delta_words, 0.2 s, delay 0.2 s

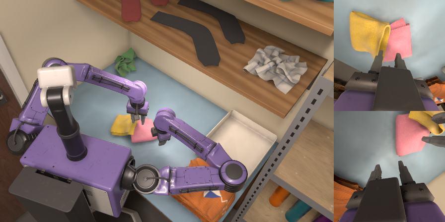R 12 1082 753, -8 96 25, -31 -26 91, 50. L -93 1092 858, 0 100 0, 99 0 -16, 36. Base. Camera 1189, 3 76 65, 100 -4 0

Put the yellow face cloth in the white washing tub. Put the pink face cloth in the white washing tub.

R right 0 L right 3 up 3 near 1 B500500500
